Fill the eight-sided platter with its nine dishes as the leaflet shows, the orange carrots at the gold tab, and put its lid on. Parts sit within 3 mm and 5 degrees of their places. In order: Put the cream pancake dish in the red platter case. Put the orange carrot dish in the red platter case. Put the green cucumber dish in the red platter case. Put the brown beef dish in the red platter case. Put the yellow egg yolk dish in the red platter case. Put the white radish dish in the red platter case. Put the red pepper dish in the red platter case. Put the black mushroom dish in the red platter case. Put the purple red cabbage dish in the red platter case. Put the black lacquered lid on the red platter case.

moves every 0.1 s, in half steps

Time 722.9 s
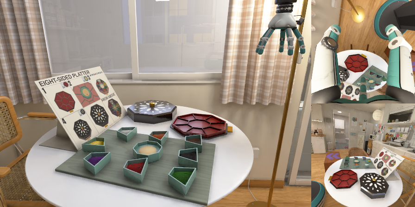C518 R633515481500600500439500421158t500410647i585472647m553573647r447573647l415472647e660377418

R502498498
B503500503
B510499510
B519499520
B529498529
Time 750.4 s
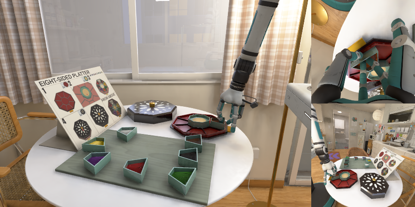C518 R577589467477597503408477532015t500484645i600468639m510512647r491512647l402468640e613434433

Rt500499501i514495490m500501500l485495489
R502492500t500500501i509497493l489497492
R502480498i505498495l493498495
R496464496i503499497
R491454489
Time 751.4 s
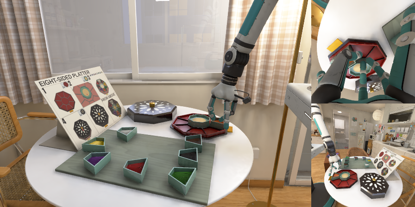C518 R562580452479598504408479534016t500484647i612463629m510513647r491513647l387463629e613429419

R420498417500504500500
R425498414500506500500
R427498412
R431496408498504500500
R435498404498506498500
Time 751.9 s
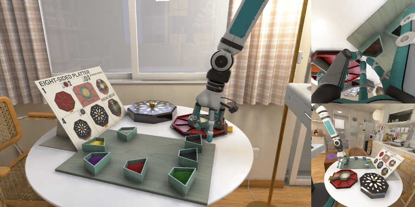C518 R543580428480598506410480538016t500484647i612463629m510513647r491513647l387463629e604430410

R439500400
R446502397500504500500
R454502393500506500500
R460502390498506498500
R466502388498504498500
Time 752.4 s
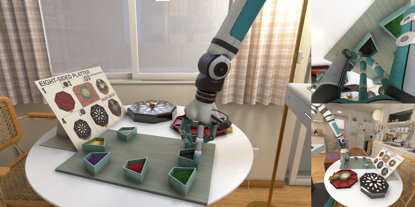C518 R530581402482598508411481542016t500484647i612463629m510513647r491513647l387463629e596433399

R472504388498504498500
R478504393498506498500
R482504399
R486502419500504500500
R493500444
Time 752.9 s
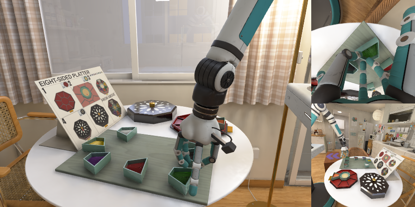C518 R524582375484598509413482545016t500484647i612463629m510513647r491513647l387463629e591437386

R498500470
R499498488498500500500
R502498498
hold
hold
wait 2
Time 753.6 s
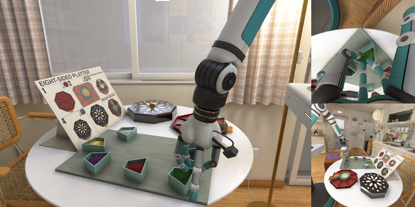C518 R524582371485598509413482546016t500484647i612463629m510513647r491513647l387463629e590438384

hold
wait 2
R504504502
R504510504498502500500
R502522504
R502532502t500502500m499498500r501498500
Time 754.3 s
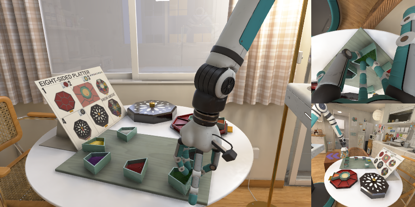C518 R524586371485599508413483547016t500484647i612463629m510513647r491513647l387463629e588439384

R502528500t500505500m497496500r503496500
R502516500t500505500m497496500r503496500
R502506500t500505500m496495500r503495500
Rt500505500m496495500r504495500
Rt500505500m495494501r505494501
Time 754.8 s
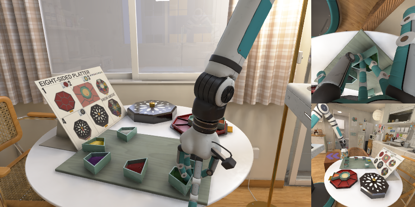C518 R524589371485599508413483547004t500491647i612463629m507508649r493508649l387463629e585441383

R502498502m495494501
Rt500511492i498501502m492490491r508490491l502501502
Rt500522483i494502505m486482481r514482482l505502504
Rt500529475m482477474r518477475l507502506
Rt500527477i494502505m483478477r518478477l506502505
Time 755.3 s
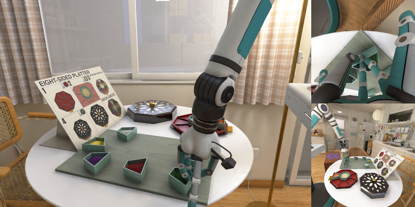C518 R524590371485599508413483547000t500494645i608465633m506506648r494506647l392465633e585441383

R502496500t500526479i494502505m483478479r517478479l506502505
R502490500i494502505l506502505
R504480502i494502504l506502504
R506458506i494502504l506502504
R507438514500498500500i494502504
